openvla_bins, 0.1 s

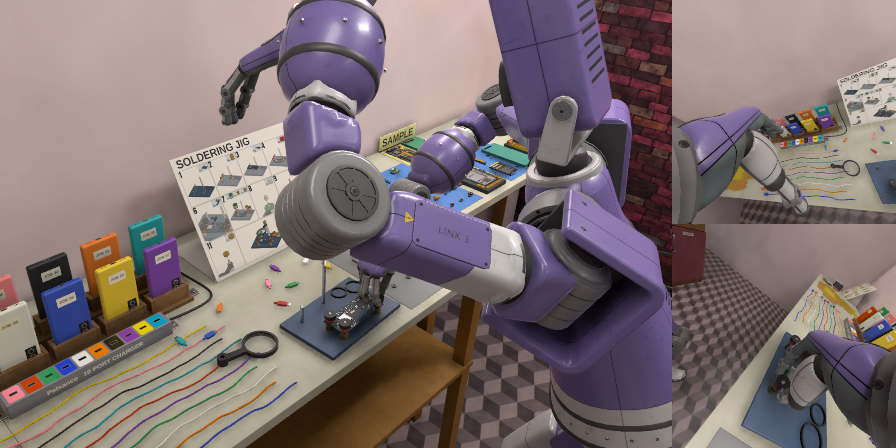R 91 155 1337, -2 85 52, -65 38 -65, 15, tips 9 32 123, 24 61 124, 5 63 124, -10 43 56. L -87 -148 886, -3 85 52, 94 20 -27, 96, tips 15 12 123, 21 -106 124, 4 -106 125, -13 -107 122. Base. Camera 877, 3 -85 -52

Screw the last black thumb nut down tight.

128 128 128 128 131 131 1 129 128 128 128 127 128 128 128 128 128 128 128 128 128 128 128 128 128 255 128 128 128 128 128 128 128 128 128 128 128 128 128 128 128
